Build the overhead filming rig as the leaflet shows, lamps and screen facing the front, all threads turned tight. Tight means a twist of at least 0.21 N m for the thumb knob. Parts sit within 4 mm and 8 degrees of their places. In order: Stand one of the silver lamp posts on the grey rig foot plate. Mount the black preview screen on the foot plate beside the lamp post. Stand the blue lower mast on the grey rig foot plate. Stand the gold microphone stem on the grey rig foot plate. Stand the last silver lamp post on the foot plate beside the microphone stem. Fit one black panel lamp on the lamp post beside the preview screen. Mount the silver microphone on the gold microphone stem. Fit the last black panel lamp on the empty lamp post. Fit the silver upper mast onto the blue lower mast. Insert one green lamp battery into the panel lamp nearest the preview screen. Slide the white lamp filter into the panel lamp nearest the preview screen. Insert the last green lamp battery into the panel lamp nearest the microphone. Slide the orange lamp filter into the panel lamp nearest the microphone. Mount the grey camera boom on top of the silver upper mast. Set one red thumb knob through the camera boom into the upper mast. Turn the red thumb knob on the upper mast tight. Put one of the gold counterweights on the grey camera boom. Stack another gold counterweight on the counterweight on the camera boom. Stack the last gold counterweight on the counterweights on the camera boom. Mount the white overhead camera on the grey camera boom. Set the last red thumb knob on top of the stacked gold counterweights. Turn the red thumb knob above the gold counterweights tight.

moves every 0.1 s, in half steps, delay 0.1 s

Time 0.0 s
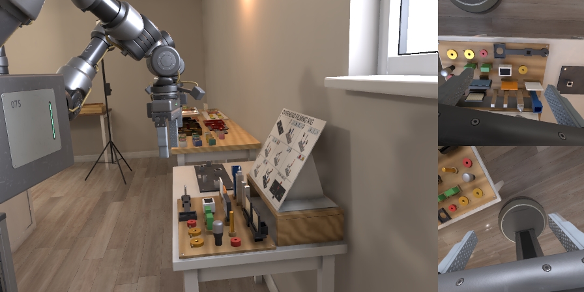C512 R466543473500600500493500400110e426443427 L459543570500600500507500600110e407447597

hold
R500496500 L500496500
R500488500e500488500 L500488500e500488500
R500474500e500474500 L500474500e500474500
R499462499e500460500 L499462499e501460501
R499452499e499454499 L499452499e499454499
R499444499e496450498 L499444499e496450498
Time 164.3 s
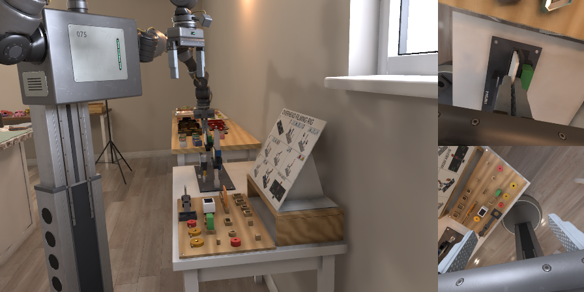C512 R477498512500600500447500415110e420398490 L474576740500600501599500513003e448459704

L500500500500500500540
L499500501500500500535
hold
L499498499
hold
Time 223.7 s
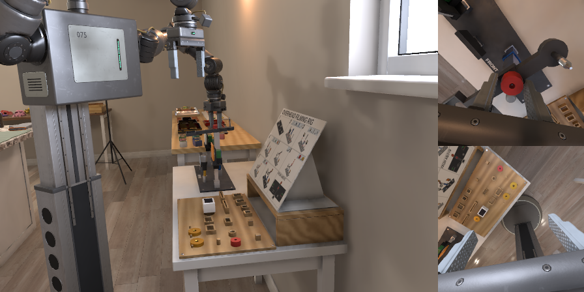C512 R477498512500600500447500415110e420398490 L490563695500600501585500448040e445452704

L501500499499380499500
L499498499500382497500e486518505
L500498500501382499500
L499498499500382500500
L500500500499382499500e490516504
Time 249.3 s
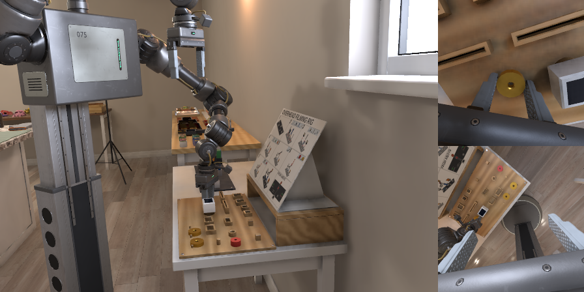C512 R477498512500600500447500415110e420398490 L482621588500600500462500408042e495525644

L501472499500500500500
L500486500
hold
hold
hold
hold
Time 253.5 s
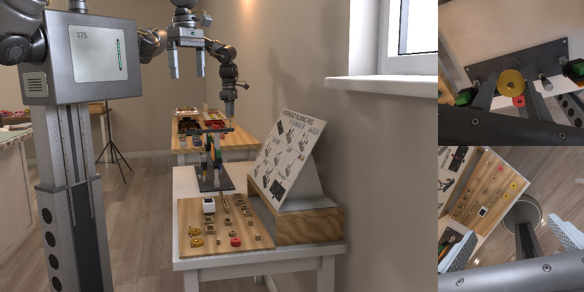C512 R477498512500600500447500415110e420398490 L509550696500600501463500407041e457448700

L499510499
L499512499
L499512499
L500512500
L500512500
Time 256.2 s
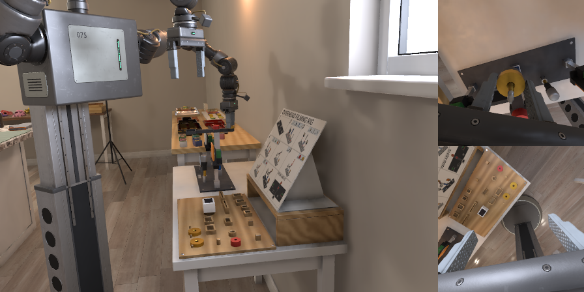C512 R477498512500600500447500415110e420398490 L508563696499600500463500407052e462454699

hold
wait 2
L499490499
L499466499
L499438493
L495416474500498500500e467470506
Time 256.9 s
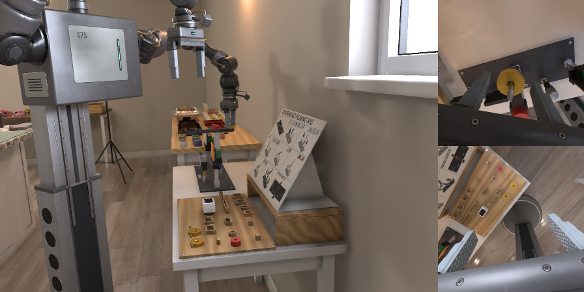C512 R477498512500600500447500415110e420398490 L508560696499600500463500407062e460451699

L490416449500496500500
L485446418500490500500
L481486393500484500500
L482520382500480500500
L480536384500480500500
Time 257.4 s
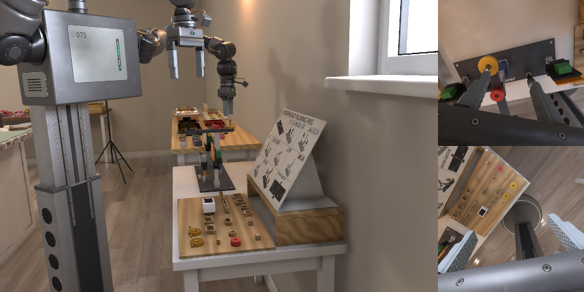C512 R477498512500600500447500415110e420398490 L505547679500600500470500405062e458449700

L480544386499480501500
L479546388499478501500
L479546388499476501500
L477546389500476500500
L477546386500476500500
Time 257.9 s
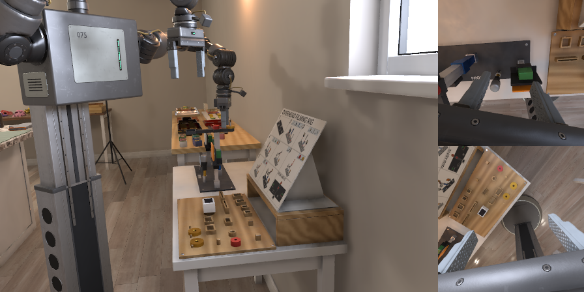C512 R477498512500600500447500415110e420398490 L501558652499600500488500401062e473462694

L477548389500476500500
L477548389500474500500
L477548389500474500500
L477548389500474500500e577590416
L476548390500472500500e576576403
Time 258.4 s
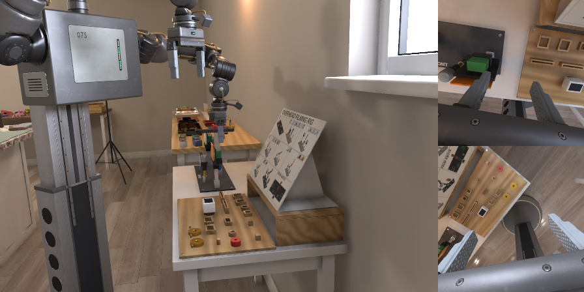C512 R477498512500600500447500415110e420398490 L496570625499600500509500400062e492484679

L474548389500472500500e576560392
L474548389500474500500e575544382
L476548390500474500500e570532370
L476546390500474500500e561526361
L473546390500472500500e553518356
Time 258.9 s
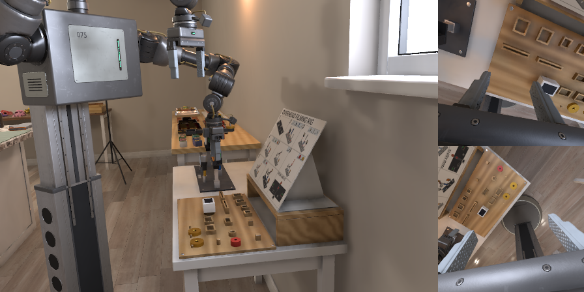C512 R477498512500600500447500415110e420398490 L490582598499600500531500405062e509495649

L473546390499474499500e542514353
L474546392499474499500e523524362
L474548392500476500500e506540373
L474548392500476500500e493548380
L473548390500476500500
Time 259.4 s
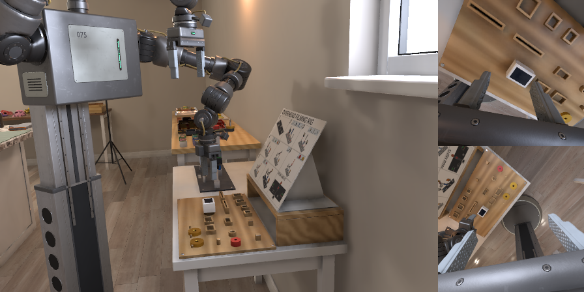C512 R477498512500600500447500415110e420398490 L484593572500600500550500414062e515502616

L473546390500476500500
L473546390500478500500
L474546392499480499500
L474548392499480499500
L476548396499482499500
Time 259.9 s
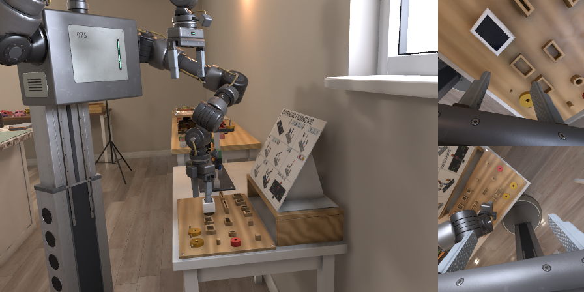C512 R477498512500600500447500415110e420398490 L478605545500600500566500425062e507513590

L478544405497484500500
L482536426497488500500
L489526450500492500500
L494514476
hold
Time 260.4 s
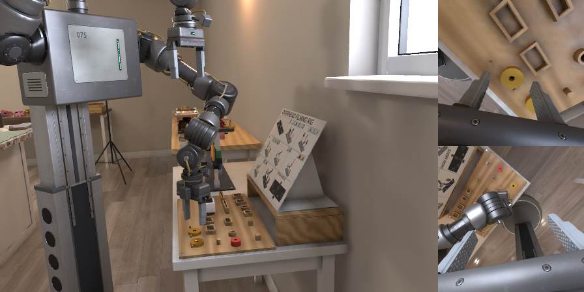C512 R477498512500600500447500415110e420398490 L474614526500600500574500432062e498519575

L501500501499500499500
hold
hold
hold
hold
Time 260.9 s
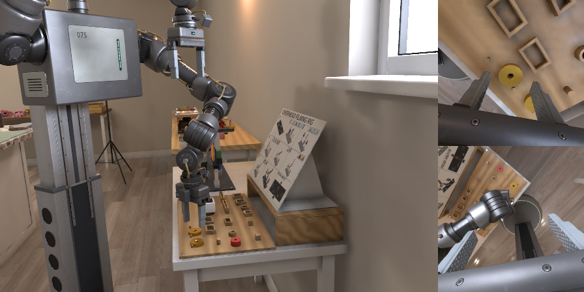C512 R477498512500600500447500415110e420398490 L474614526501600500574499432062e498519576

L499516499e496502496
L499532499
L499540499501500501500
L500534500
L499520501
hold
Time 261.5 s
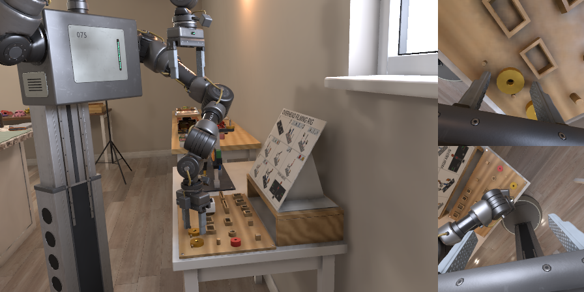C512 R477498512500600500447500415110e420398490 L474621526500600501574500432062e495522574

hold
hold
L499500499500500500460
L499500499500500500460
L499500499500500500460
hold
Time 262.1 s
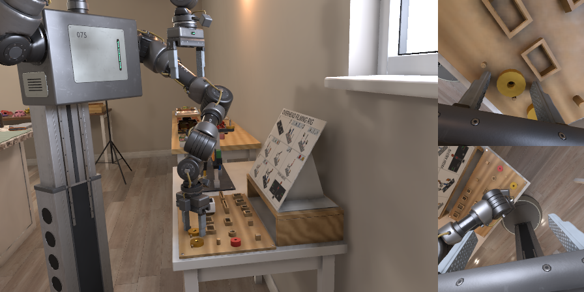C512 R477498512500600500447500415110e420398490 L473622526500600500574500432054e495522574

L500500500500500500460
L500500500500500500490
L500496500500500500490
L500482500500500500490
L501468499
L500472500
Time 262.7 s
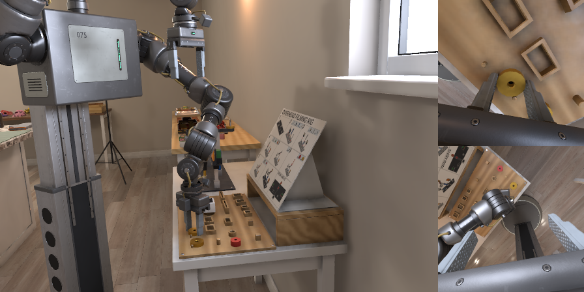C512 R477498512500600500447500415110e420398490 L473620526500600500574500432042e496521575

L500486503
hold
hold
hold
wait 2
L504484521
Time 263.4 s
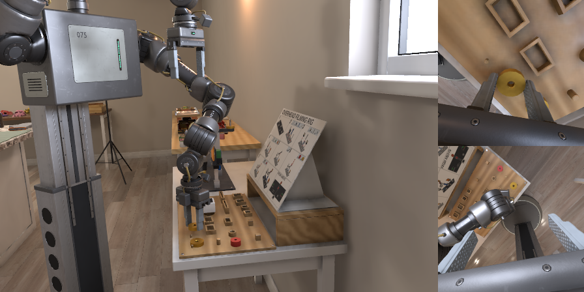C512 R477498512500600500447500415110e420398490 L474617526500600500574500432042e497520575

L510470548
L518454580
L520450597
L521446607e551464595
L521446609e547460599
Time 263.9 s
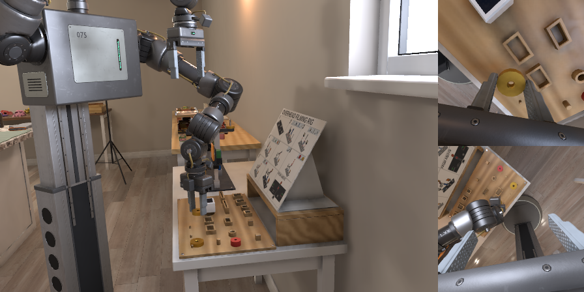C512 R477498512500600500447500415110e420398490 L477607544500600500574500432042e506515592

L523446608e540456600
L524446607e537446597
L524448607e534434594
L524448607e526436602
L526448608e514442614
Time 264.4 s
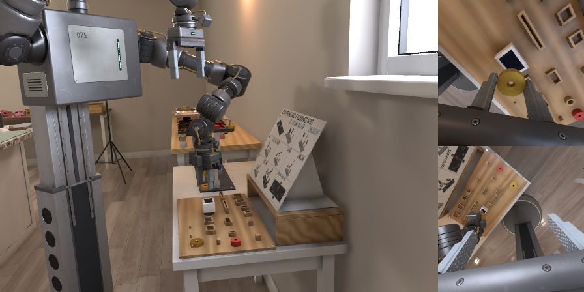C512 R477498512500600500447500415110e420398490 L483594570500600500574500432042e515501616

L527448610
L527448607
L528446605
L530446607
L530448607
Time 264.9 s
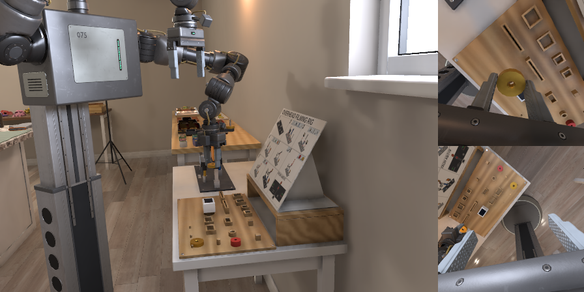C512 R477498512500600500447500415110e420398490 L490581597500600500574500432042e512488648

L531448605
L533446607
L531448605
L531448608500498500500
L530450607
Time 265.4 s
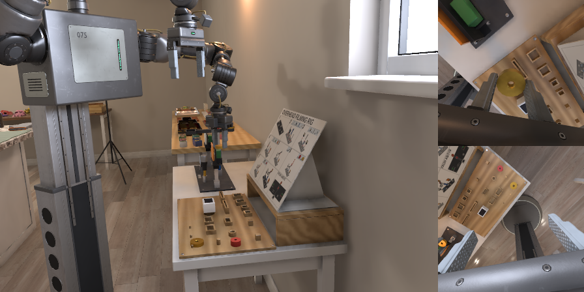C512 R477498512500600500447500415110e420398490 L497569623500600500574500433042e494475678

L528450608
L526454608
L526454611
L524456612
L520458614e417472543
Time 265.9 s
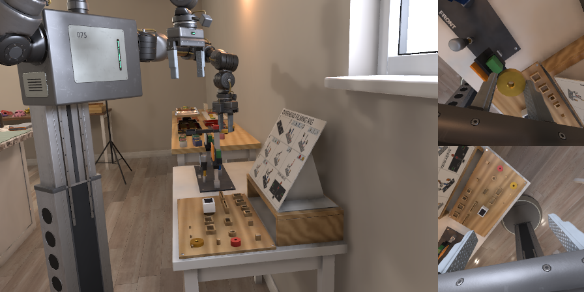C512 R477498512500600500447500415110e420398490 L504557650499600499574500433042e471468696

L517462614e427460536
L514464616e436446525
L514466616e449438516
L513470618501500499500e460438507
L514474614e469450505
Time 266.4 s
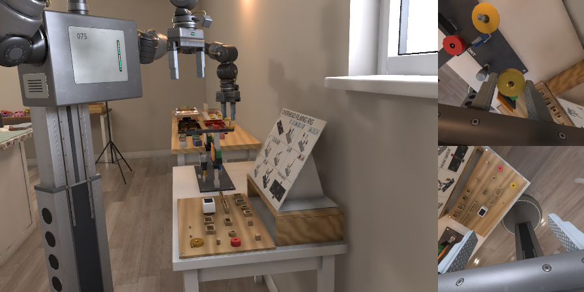C512 R477498512500600500447500415110e420398490 L507549678500600499574500433042e456456701

L510486609
L508502586
L504514557
L501516527
L501506507
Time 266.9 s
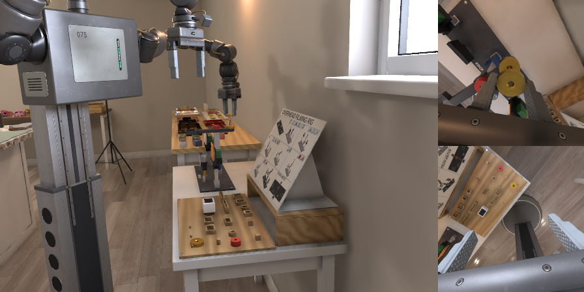C512 R477498512500600500447500415110e420398490 L509549697500600499574500433042e454453702

hold
hold
hold
L497500497
L494504497
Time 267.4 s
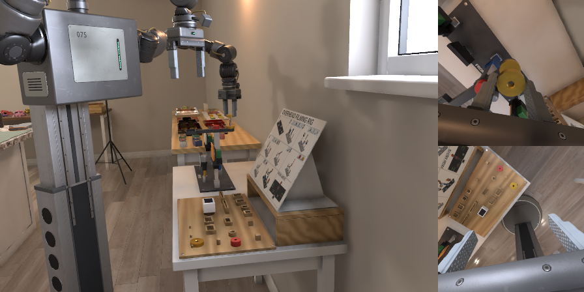C512 R477498512500600500447500415110e420398490 L509550696500600500574500433042e454453702

L494508497
L497510497
L499510499
L499512499
L499512499
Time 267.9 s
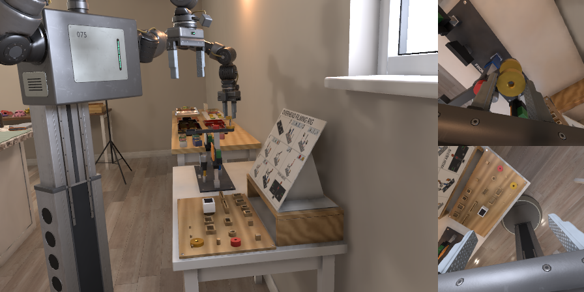C512 R477498512500600500447500415110e420398490 L508552696500600500574500433042e454453702

L500512500
L500510500
L499512499
L499510499
L499510499
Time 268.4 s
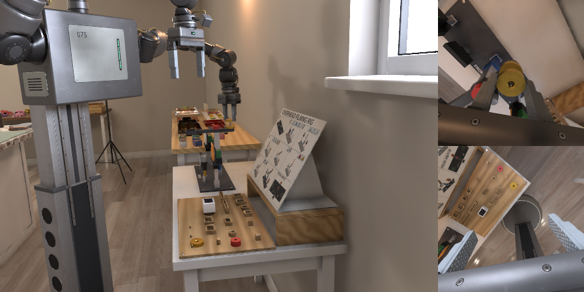C512 R477498512500600500447500415110e420398490 L508555696500600500574500433042e456454701

L500510500
L500512500
L497512500
L499512499
L499512499
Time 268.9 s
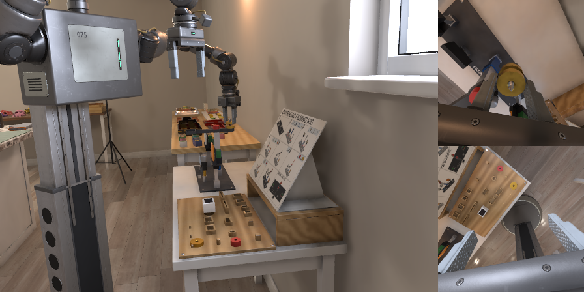C512 R477498512500600500447500415110e420398490 L508558696500600500574500433042e457455701

L500512500
L500510500
hold
hold
L499500499
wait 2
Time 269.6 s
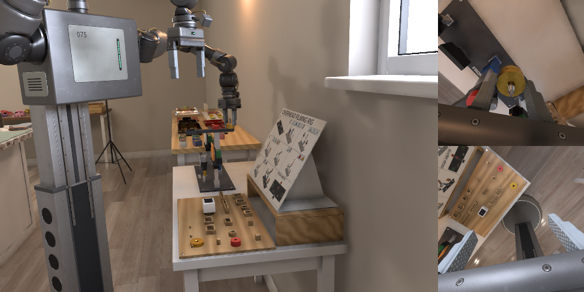C512 R477498512500600500447500415110e420398490 L508560696500600500574500433042e458456701

L499502501500500500520
hold
L499500499
hold
hold
hold
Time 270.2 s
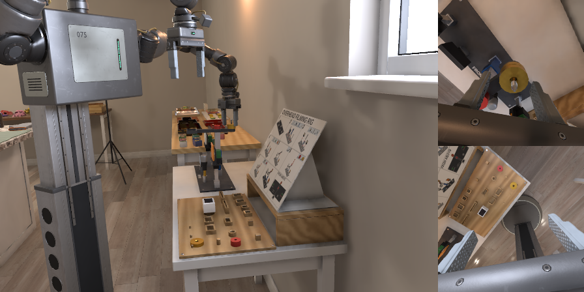C512 R477498512500600500447500415110e420398490 L508561696500600500574500433062e458456701

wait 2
L500484500
L500460500
L498450480
L489462442e489496503
L485486406e503508500
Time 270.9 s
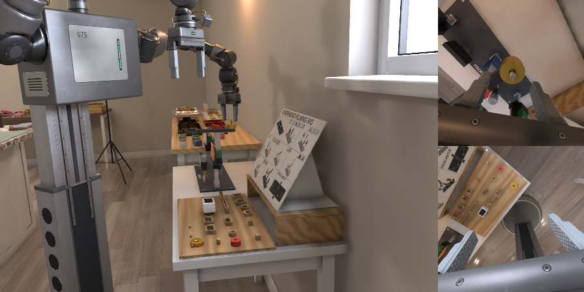C512 R477498512500600500447500415110e420398490 L507553692500600500574500433062e455454701

L484506388500498500500e518518496
L484520385e533522491
L485528382500498500500
L483530384500498500500
L482530382500496500500
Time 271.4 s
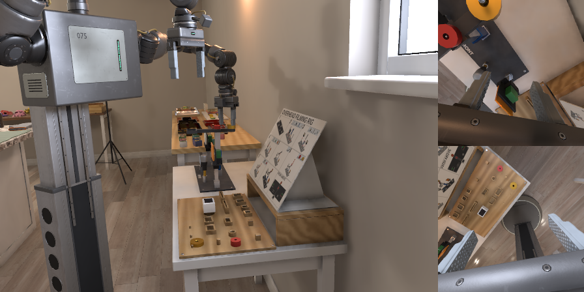C512 R477498512500600500447500415110e420399490 L504557664501600501575500434062e463459699

L480530384
L480532384499496501500
L480534386
L480536386499496501500
L482538388
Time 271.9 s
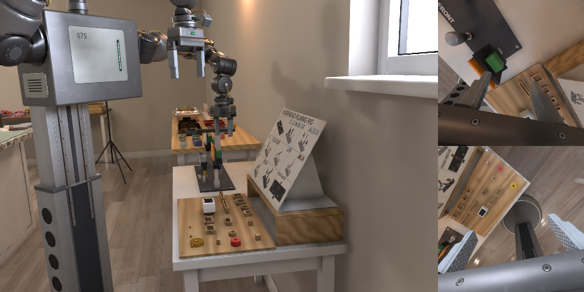C512 R477498512500600500447500415110e420399490 L499566636500600500577500436062e482472689

L480538386500496500500e587570414
L480540386e586566402
L480540386500496500500e583556390
L479542388e579544380
L479542388500496500500e577530369
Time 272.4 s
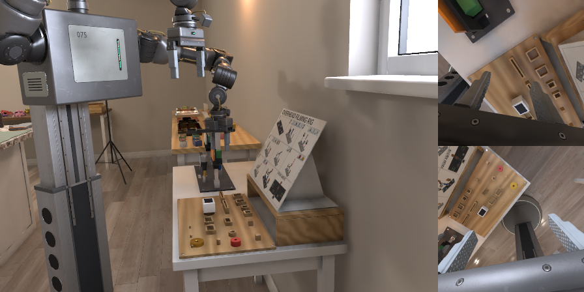C512 R477498512500600500447500415110e420398490 L495576609500600500579500439062e503487665

L480540389e569520360
L480542389500496500500e559514356
L480542389e543520360
L480542389500496500500e527530363
L479542391e513538372
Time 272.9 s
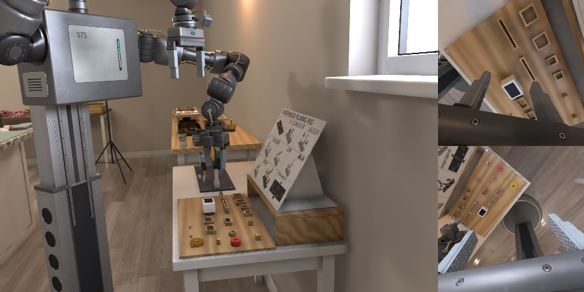C512 R477498512500600500447500415110e420398490 L490586582500600501581500441062e516493631

L479540391500496500500
L477540389
L479540388500496500500
L479542388
L479540388499496499500
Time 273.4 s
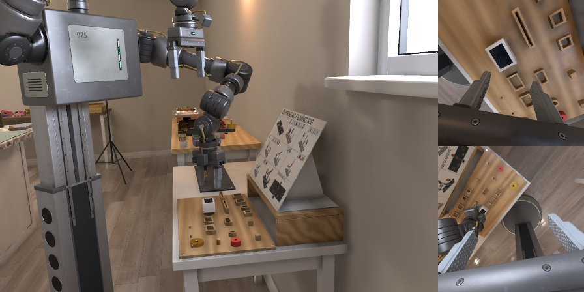C512 R477498512500600500447500415110e420398490 L485596555500600501582501443062e514502601

L477540389
L479540388
L479540391499498501500e454524400
L479540388
L480538392499496499500
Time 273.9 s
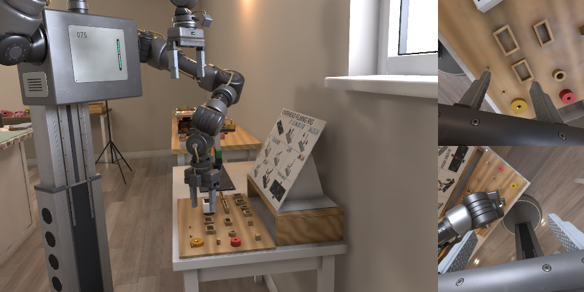C512 R477498512500600500447500415110e420398490 L480606528499600501584501445062e504510576

L480538395
L484534410
L488528429
L493520457
L496508482
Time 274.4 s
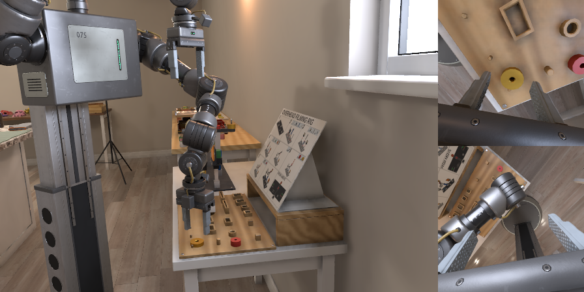C512 R477498512500600500447500415110e420398490 L477614508500600501584500446062e489514558

hold
hold
hold
L500518500500498500500
L501534499
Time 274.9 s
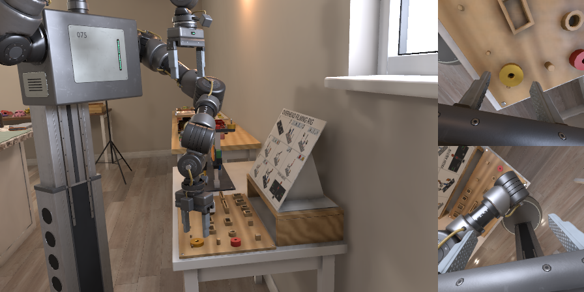C512 R477498512500600500447500415110e420398490 L477615507500600500584500446062e489514558

L500542500
L500534500
L501522501
hold
L500500500
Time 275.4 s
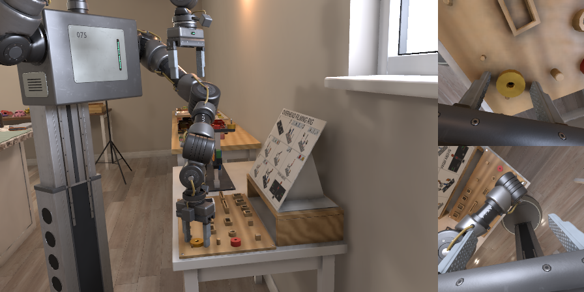C512 R477498512500600500447500415110e420398490 L477622507500600501585500447062e485518557

L499498501499500501500
hold
L500500500
L500500500500500500460
L500500500500500500460
L500500500500500500460
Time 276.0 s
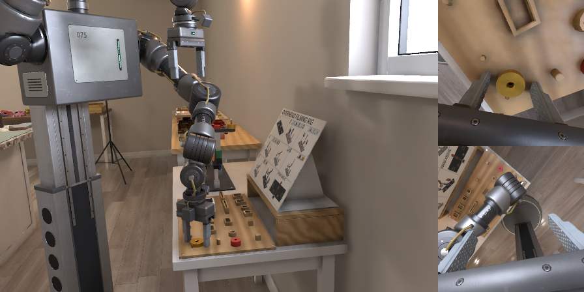C512 R477498512500600500447500415110e420398490 L477622507500600500585500447061e485518557

L500500500500500500460
L500500500500500500460
L500500500500500500490
L500490500500500500490
L500474500500500500490
L500468500
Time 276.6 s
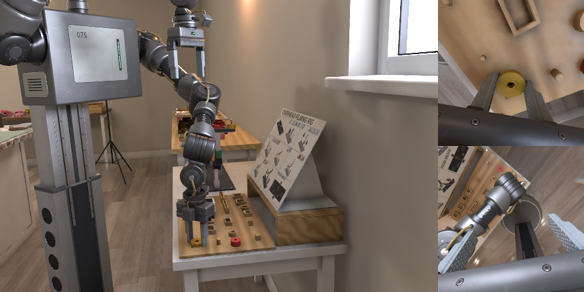C512 R477498512500600500447500415110e420398490 L477621507500600500585500447042e486517558

L500478500
hold
hold
hold
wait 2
L505486526
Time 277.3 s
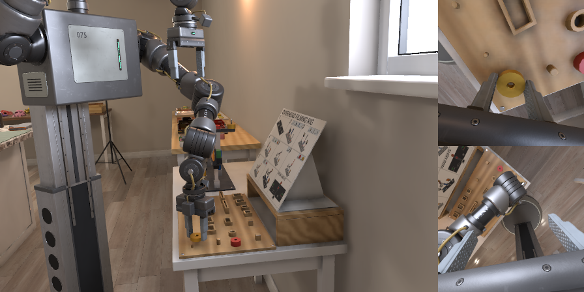C512 R477498512500600500447500415110e420398490 L477617507500600500585500447042e488516558

L510472554
L516460587
L517454602
L520450611
L520446614
